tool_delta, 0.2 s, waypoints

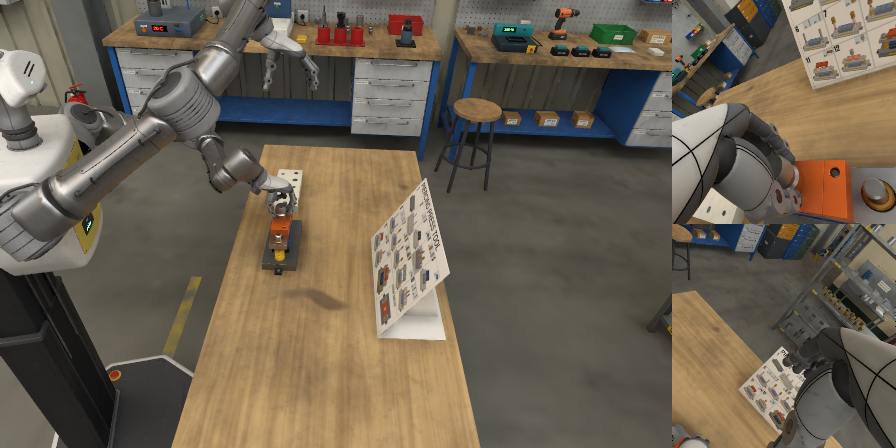R -107 458 1138, 0 100 0, 97 0 24, 104, tips 9 -10 133, 25 112 135, 7 113 135, -11 113 131. L -145 881 1143, 0 100 0, -86 0 -51, 28, tips 15 -29 135, 25 -73 135, 7 -73 136, -11 -43 71. Base. Camera 1031, 2 63 78, 100 -3 0

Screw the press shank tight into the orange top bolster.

R500500500t500500500 L500501500500500507499t500499499i500502500m500502499r500500500
